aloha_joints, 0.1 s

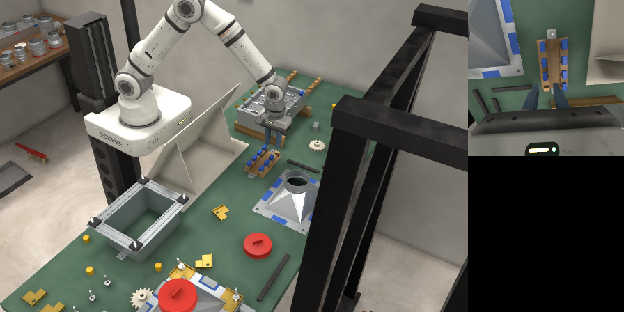R joints -16 34 104 1 42 103, 570 148 90, 0 1 -100, -100 -4 0, 29. Torso joints 532. Base. Camera 1162 -928 1051, -44 63 -64, 82 57 -1
[-0.280, 0.593, 1.815, 0.010, 0.732, 1.804, 0.26, 0.532, 0.000, 0.000, 0.000]

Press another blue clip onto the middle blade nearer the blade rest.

[-0.267, 0.625, 1.827, 0.004, 0.687, 1.796, 0.26, 0.532, 0.000, 0.000, 0.000]
